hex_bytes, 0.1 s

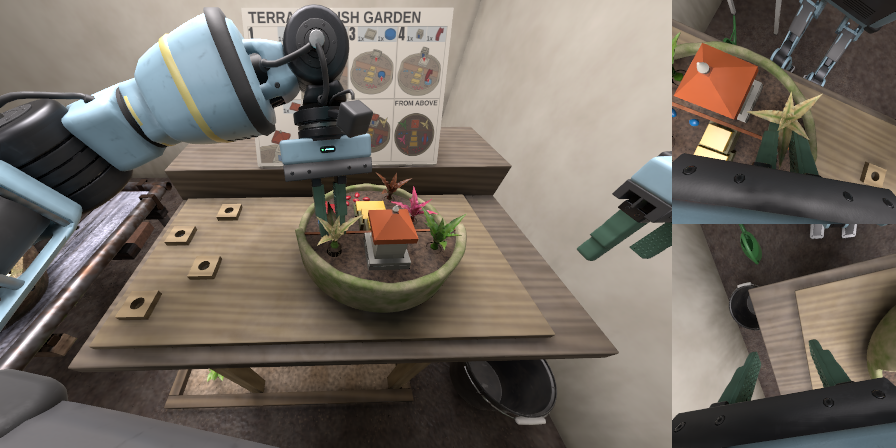R 367 230 178, 2 100 0, -100 2 -3, 62. L -5 237 223, 8 88 -46, -98 -1 -21, 14. Base. Head 9 46. Camera 378, 0 72 69, 100 0 0

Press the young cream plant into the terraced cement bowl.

8008008008008008006F27F67FF818800800800EF7800800800800800
